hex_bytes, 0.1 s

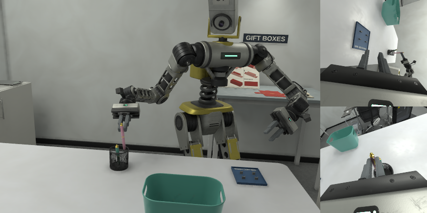R -135 360 1054, -4 48 -88, -99 8 8, 11. L 459 381 1084, -73 51 -46, -61 -78 11, 26. Base. Camera 528, 1 25 97, 100 -3 0

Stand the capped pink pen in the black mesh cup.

76D810855800800800FFC800800800800800800C37800800800
